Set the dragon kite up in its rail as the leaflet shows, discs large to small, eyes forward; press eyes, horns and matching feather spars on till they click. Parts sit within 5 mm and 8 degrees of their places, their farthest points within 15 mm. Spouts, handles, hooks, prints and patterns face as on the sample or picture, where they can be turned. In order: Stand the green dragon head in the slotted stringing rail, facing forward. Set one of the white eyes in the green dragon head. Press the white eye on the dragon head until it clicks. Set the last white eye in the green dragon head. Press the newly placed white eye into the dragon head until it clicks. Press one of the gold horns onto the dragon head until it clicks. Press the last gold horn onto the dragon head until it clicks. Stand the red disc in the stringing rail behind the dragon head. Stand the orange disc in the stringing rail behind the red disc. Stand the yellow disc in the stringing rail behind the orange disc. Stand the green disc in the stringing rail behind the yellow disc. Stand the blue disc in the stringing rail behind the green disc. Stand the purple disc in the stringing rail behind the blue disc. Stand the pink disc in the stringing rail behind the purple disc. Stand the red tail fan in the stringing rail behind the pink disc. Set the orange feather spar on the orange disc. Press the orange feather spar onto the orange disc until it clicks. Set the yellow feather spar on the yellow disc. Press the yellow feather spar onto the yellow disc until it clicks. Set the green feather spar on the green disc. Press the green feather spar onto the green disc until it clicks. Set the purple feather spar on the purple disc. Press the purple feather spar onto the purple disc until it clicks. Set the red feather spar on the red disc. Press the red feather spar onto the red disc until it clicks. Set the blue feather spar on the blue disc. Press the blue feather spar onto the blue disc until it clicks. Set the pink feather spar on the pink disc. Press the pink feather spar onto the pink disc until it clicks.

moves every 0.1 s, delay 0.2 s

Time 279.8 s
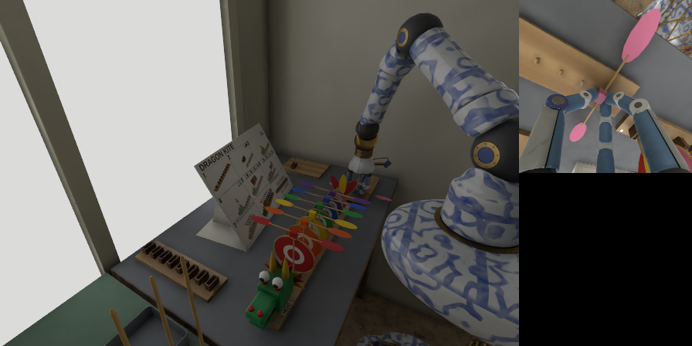C528 R590642474500600500443500418007t500479646i506504646m494504646e596509434

R496461496500499499500
R494461493
R492466490
R492471489
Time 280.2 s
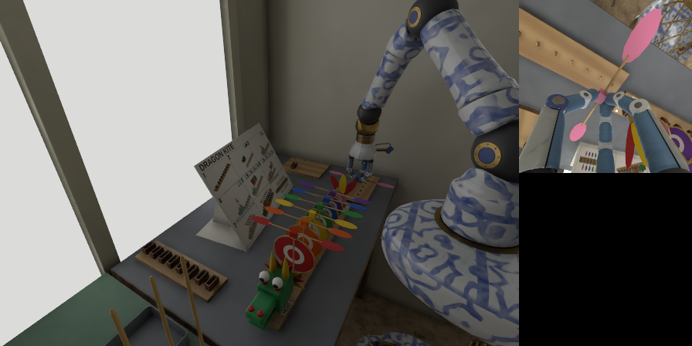C528 R589627473501600501444501417007t500479646i506504646m494504646e597499426

R492478489
R492483490
R493487490
R493490490
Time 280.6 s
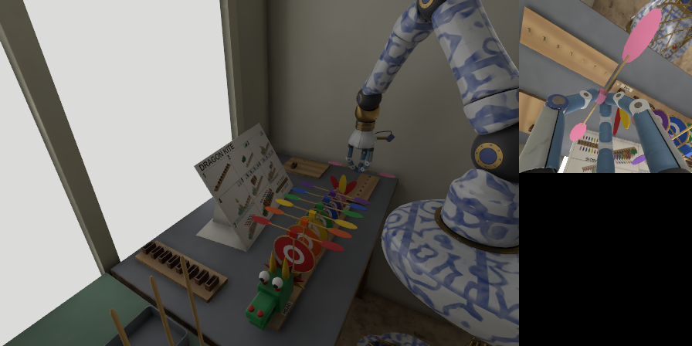C528 R585615468501600501444501417007t500479646i506504646m494504646e597491417

R493491490
R493492490499499500500
R491492490
R490492488
